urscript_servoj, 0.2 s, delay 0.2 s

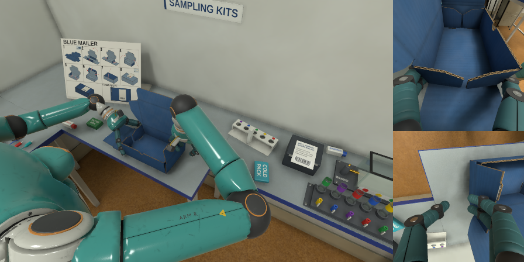R joints 65 58 -45 112 75 -91 -27, 463 -179 118, 14 12 -98, 2 99 13, 34, tips 0 -26 146, 12 25 147, -12 25 147. L joints 41 40 -32 85 102 -65 18, 473 77 22, -1 -85 -53, -100 2 0, 126, tips 0 86 139, 12 -66 149, -12 -63 146. Torso joints 470. Base. Camera 63 -462 724, 59 35 -72, 50 -87 -1
servoj([1.1264, 1.0158, -0.7923, 1.9592, 1.3066, -1.5881, -0.4652]) # right
rq_move(187) # right
set_thumb([0.000, -0.026, 0.146]) # right
set_index([0.012, 0.025, 0.147]) # right
set_middle([-0.012, 0.025, 0.147]) # right
servoj([0.7181, 0.7056, -0.5535, 1.4753, 1.7852, -1.1376, 0.3228]) # left
rq_move(0) # left
set_thumb([0.000, 0.086, 0.139]) # left
set_index([0.012, -0.066, 0.149]) # left
set_middle([-0.012, -0.063, 0.146]) # left
set_torso([0.470])
set_base([0.000, 0.000, 0.0000])

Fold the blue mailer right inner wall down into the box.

servoj([1.1309, 0.9485, -0.7944, 1.9439, 1.2927, -1.5567, -0.4280]) # right
rq_move(185) # right
set_index([0.012, 0.026, 0.147]) # right
servoj([0.7184, 0.7049, -0.5535, 1.4740, 1.7858, -1.1371, 0.3266]) # left
rq_move(15) # left
set_thumb([0.000, 0.068, 0.147]) # left
set_index([0.012, -0.061, 0.150]) # left
set_middle([-0.012, -0.036, 0.148]) # left
